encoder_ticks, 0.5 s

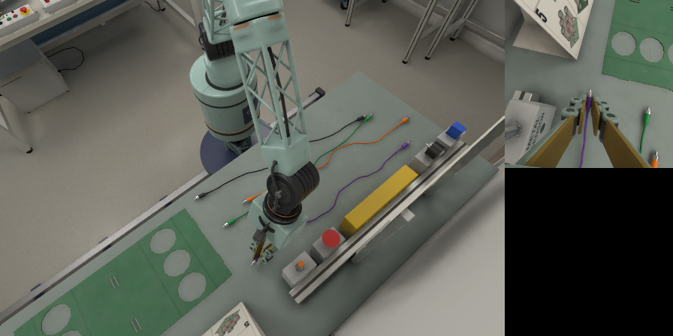R joints 39 34 108 -36 34 94, 562 -578 61, -9 -35 -93, -97 24 0, 12. Torso joints 32. Base. Camera 703 -707 953, -31 35 -88, 84 54 -8
2495,2430,3277,1642,2436,3112,12,32,0,0,2048

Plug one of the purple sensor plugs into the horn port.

2488,2373,3335,1669,2354,2872,0,32,0,0,2048
